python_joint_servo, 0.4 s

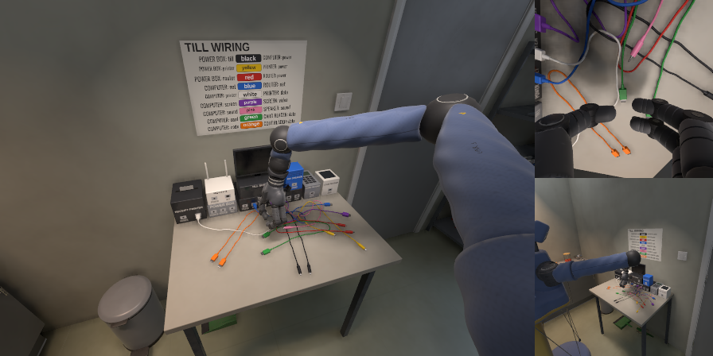R joints 102 43 -112 102 -67 14 -47, 758 -222 878, -6 18 -98, -96 -28 1, 21, tips 0 -23 158, 15 21 160, -15 20 160. Torso joints 663. Base. Head -17 32. Camera 142 -33 1500, 81 -24 -54, -29 -96 0
arm.servo_j([1.778, 0.752, -1.958, 1.781, -1.178, 0.240, -0.817])
arm.gripper.move(0.021)
arm.move_thumb(0.000, -0.023, 0.158)
arm.move_index(0.015, 0.021, 0.160)
arm.move_middle(-0.015, 0.020, 0.160)
torso.move(0.663)
base.move(0.000, 0.000, 0.000)
head.move(-0.296, 0.561)

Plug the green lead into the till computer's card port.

arm.servo_j([1.737, 0.698, -2.015, 1.760, -1.141, 0.164, -0.896])
arm.move_middle(-0.015, 0.021, 0.160)
